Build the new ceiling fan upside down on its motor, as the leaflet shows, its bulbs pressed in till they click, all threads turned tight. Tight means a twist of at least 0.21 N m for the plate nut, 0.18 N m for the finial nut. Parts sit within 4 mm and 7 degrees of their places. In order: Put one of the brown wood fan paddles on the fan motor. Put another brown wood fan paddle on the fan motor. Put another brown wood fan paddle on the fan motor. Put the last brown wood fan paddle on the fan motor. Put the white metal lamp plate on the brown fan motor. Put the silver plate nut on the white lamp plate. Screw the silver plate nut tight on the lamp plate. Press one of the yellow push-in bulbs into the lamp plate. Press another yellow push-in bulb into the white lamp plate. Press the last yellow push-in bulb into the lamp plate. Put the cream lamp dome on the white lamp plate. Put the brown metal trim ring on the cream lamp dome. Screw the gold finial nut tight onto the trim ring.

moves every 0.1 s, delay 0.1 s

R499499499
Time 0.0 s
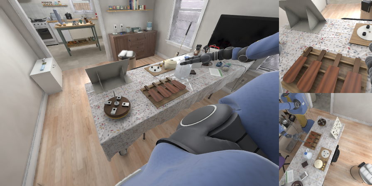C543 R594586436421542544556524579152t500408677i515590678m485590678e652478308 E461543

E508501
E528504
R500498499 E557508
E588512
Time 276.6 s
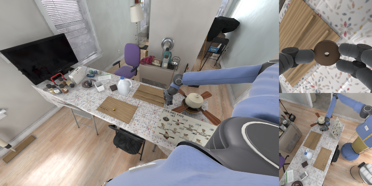C546 R568687412505589544524542412038t500470658i515531660m485530660e659562344 E477546

R553488502500501496500
R552488503498501497500
R552487504496501498500
R552487504495501499500
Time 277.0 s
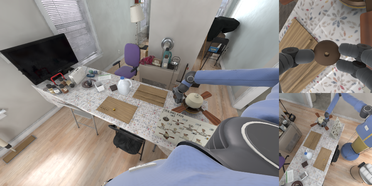C546 R594682415510590543525539411038t500470658i515531660m485530660e670558328 E477546

R553488504492500500500
R554488504489500501500
R554488505488501503500
R553489505486501504500
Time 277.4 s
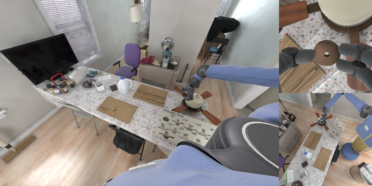C546 R618677417509595530524527407038t500470658i515531660m485530660e676555317 E477546

R553489505485500504500
R553489505485500504500
R547492504487500504500
R538497503489500503500
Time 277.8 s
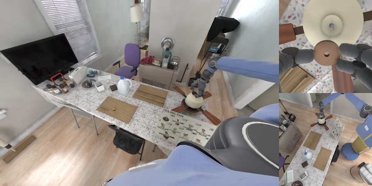C546 R642674419502600508523508403038t500470658i515531660m485530660e677554315 E477546

R524503501493500501500
R509508500
R500506499
R498501498
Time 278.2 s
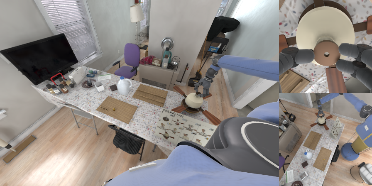C546 R650676419499600500523500403038t500470658i515531660m485530660e675555319 E477546

hold
hold
R500499499499500501500
R500500499
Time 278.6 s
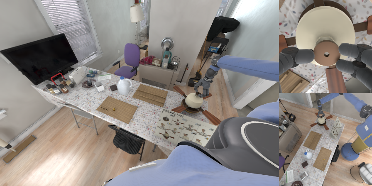C546 R650676419500600500523500403038t500470658i515531660m485530660e675555319 E477546

R499500499499500502500
R499499499499500502500
R500499499
Ri500495498m500497500
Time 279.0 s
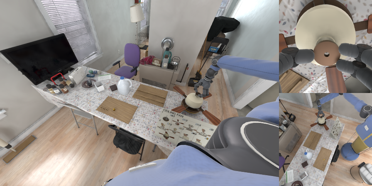C546 R650677419497600498523499403038t500470658i515531660m485530660e674555320 E477546

hold
hold
R499500499500500501500
R499503499
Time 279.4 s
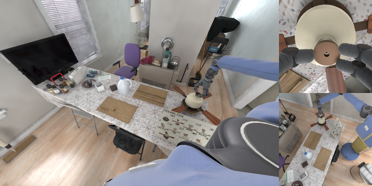C546 R650677420497600498523499403037t500470658i515530660m485529660e674555321 E477546

R500506498
R500507498
R499507498
R499506499
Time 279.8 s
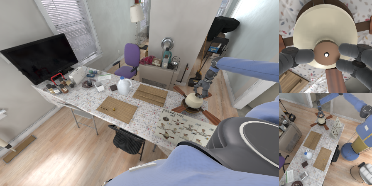C546 R650681419496600498523499403037t500470658i515530660m485529660e674556321 E477546

R499503499
hold
hold
Rt500504499i500496499m500498499
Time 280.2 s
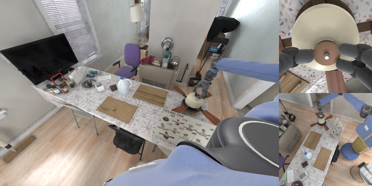C546 R650683419496600498523499403037t500470658i515530660m485529660e673556322 E477546

Rt500501500i500499500m500499500
Rt500499500i500501500m500501500
Rt500497500i500502500m500502500
Rt500496500i500504501m500504500
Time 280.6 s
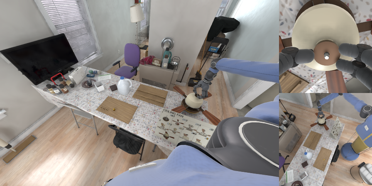C546 R650683420496600498523499403038t500470659i515531660m485530660e673556322 E477546

Rt500496500i500503500m500504500
Rt500497500
hold
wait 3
R499495498
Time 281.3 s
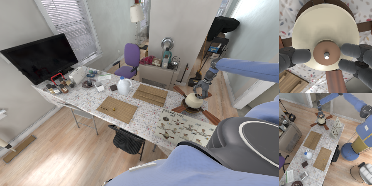C546 R650683420496600498523499403047t500465659i515534660m485534660e673556322 E477546

R499490498
R500484499
R500481499
R499484499
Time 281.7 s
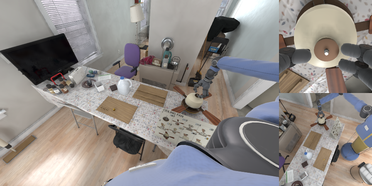C546 R650679419496600498523499403047t500465659i515534660m485534660e674556321 E477546

R499489498
R499494498
hold
hold
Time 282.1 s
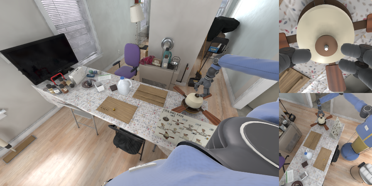C546 R650675420496600498523499403047t500465659i515534660m485534660e675555320 E477546

hold
Rt500493507i500507507m500507506
Rt500482515i500524516m500524516
Rt500458519i500543518m500543518
Rt500452511i500546510m500546510
Rt500466502i500530502
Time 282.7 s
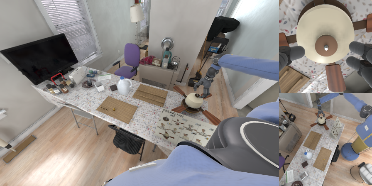C546 R650675419496600498523499403077t500451671i515551673m485551673e675555320 E477546

Rt500484497i500513498m500513498
Ri500503499
hold
R499497499t500504500i500496500m500496500
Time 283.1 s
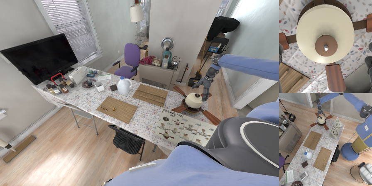C546 R650675419496600498523499403152t500409677i515590678m485590678e675555320 E477546

R498492499t500512500i500488500m500488500
R495488498502500499500t500512500i500488500m500488500
R484488497505498498500t500510499i500489499m500489499
R470492496509495497500t500507500i500489500m500489500
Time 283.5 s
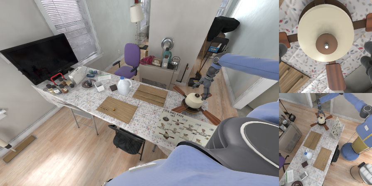C546 R650673419496600498523499403142t500417677i515581679m485581679e675555319 E477546

R458498495513493495500t500506500i500488500m500488500
R452504495515492494500t500506500i500488500m500488500
R449506495515492493500t500507500i500488500m500488500
R449506495515492493500t500508500i500488500m500488500
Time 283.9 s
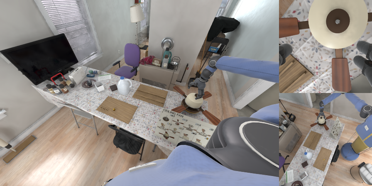C546 R633672419503599517533515407115t500428677i515565678m485565678e678553313 E477546

R448507495515492493500t500508500i500488500m500488500
R446507495514492493500t500509500i500488500m500488500
R445508494512491494500t500509499i500488500m500488500
R445508495509491495500t500510499i500488500m500488500
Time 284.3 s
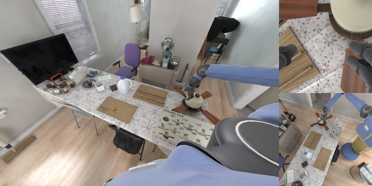C546 R611675418511592538546529416090t500437677i515550678m485550678e676555317 E477546

R445508496506491497500t500510500i500488500m500488500
R445509496504491498500t500510500i500488500m500488500e481510531
R445509495502491499500t500512500i500488500m500488500
R443508496500490500500t500512500i500495500m500495500
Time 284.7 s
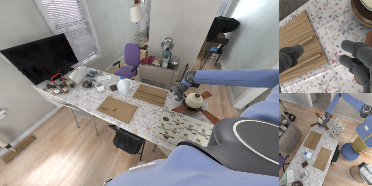C546 R588680416511587549558534426064t500450677i515536678m485536678e669560329 E477546

R444509495499491500500t500512500i500495500m500495500
R446508496499491500500t500512500i500497500m500497500
R445509496499490501500t500504500i500499500m500499500
R446509496499491501500t500502499i500496499m500496499e472511529
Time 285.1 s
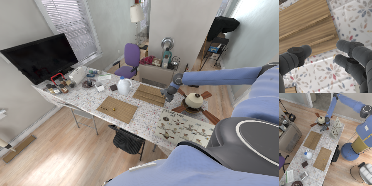C546 R563684415504587549568534435041t500465677i515528678m485528678e658566344 E477546

R446508496500491501500t500503500i500499500m500499500e470509529
R446508497500490501500t500505500e470511526
R446509496500490500500
R447508496500491500500t500501500i500499500m500499500
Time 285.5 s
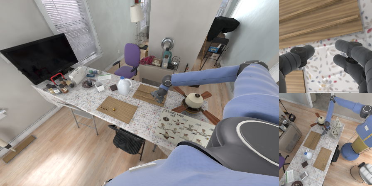C546 R540688414496587549577534445035t500469676i515526678m485526678e644571358 E477546

R446508496500491501500t500503499i500496499m500496499
R445508496500491501500t500501500i500501500m500501500
R446509496501491501500i500501500m500501500e467513520
R446509496501490501500e466513518
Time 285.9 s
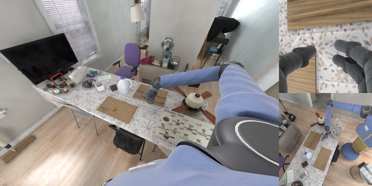C546 R516693413490587548583534456030t500472676i515525678m485525678e629578369 E477546

R446508496501490501500e466512517
R447509496501491500500
R446508496500491500500
R446509496499491499500
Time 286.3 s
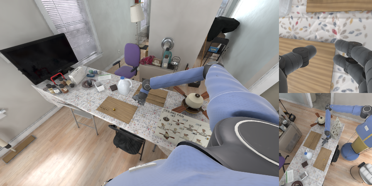C546 R493697412483587547589534469032t500472676i515526678m485526678e611583378 E477546

R446509497497491497500
R446509497494491495500
R445509497491492493500e436502518
R445509497489492492500e430500516
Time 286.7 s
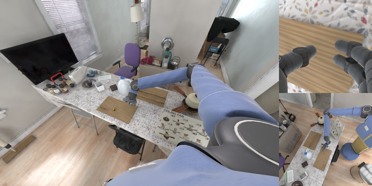C546 R469703411481590540594529480032t500472676i515526678m485526678e589588385 E477546

R446509498488491491500
R447509498487491490500
R449509498487492491500
R450510498487492492500
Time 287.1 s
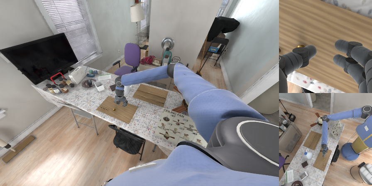C546 R446708410489597521599513489032t500472676i515526678m485526678e557588390 E477546

R456511498488493493500
R463511498490494494500
R478512498495496497500
R493511498499499499500
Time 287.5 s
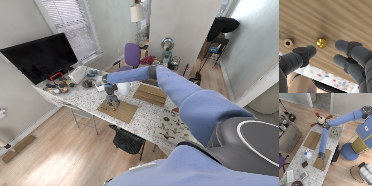C546 R427713409499600501600501499032t500472676i515526678m485526678e527590387 E477546

R501507499
hold
hold
hold
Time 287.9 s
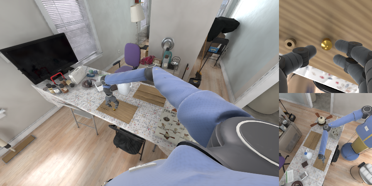C546 R426717409500600500600500500032t500472676i515526678m485526678e523592386 E477546

R499502498
R499506498
R499511498
R500514498
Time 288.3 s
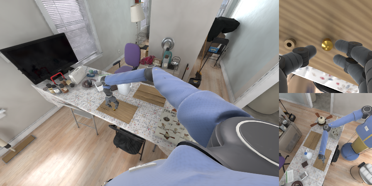C546 R425718409500600500600500500032t500472676i515526678m485526678e523593386 E477546

R500515498
R500513499
R500510498
R500507498
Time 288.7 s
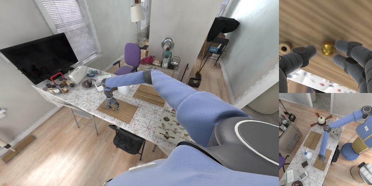C546 R425725408500600500600500500032t500472676i515526678m485526678e521597384 E477546

hold
hold
Rt500503500i500496500m500497500
Rt500511500i500489500m500489500
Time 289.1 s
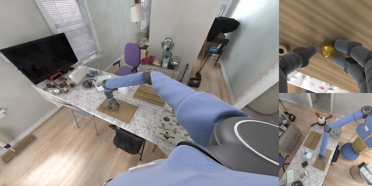C546 R425727408500600500600500500032t500472676i515526678m485526678e521598384 E477546

Rt500511500i500489500m500489500
Rt500502500i500499500m500499500
Rt500505497i500497498m500497498
Rt500513493i500491495m500491495
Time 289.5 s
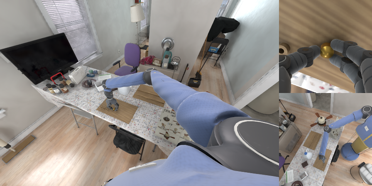C546 R425727408500600500600500500017t500479677i515519678m485519678e521598384 E477546

Rt500517492i500486494m500487494
R500494499
R500489499t500517494i500485495m500486496
R499486499m500487496
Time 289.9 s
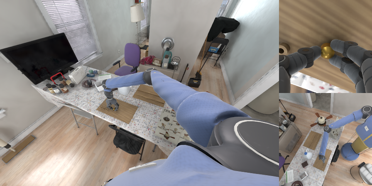C546 R425727408500600500600500500014t500482674i515518677m485518676e522598384 E477546

R500488499
R500492499t500516493
hold
hold
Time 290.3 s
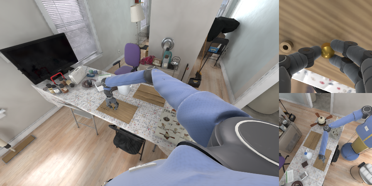C546 R425722408500600500600500500014t500482675i515518677m485518677e522595385 E477546

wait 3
R500499498
hold
R500499499
hold
hold
R500493499
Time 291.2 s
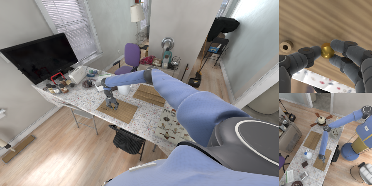C546 R425722408500600500600500500014t500482675i515518677m485518677e522596385 E477546

R502486499
R512480499503500502500
R525478499506500503500
R539479500510500505500
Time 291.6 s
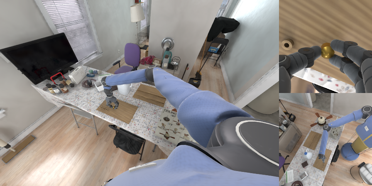C546 R428718408499600502600501500014t500482675i515518677m485518677e528593386 E477546

R547483499512500506500
R552486499513500507500
R553486499513500507500
R553486499512500506500
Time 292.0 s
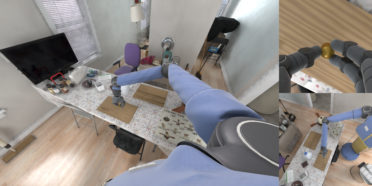C546 R446710409490598520600510501014t500482675i515518677m485518677e556589390 E477546

R552486500512500505500
R552486500510500503500e564490489
R553486500508500502500e560489486
R553487501506500501500e556488484
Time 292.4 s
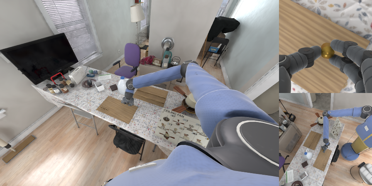C546 R470704410483592536598517503014t500482675i515518677m485518677e586585387 E477546

R553487501504501499500
R552487501503501497500
R552487501502501496500
R553487502501501496500
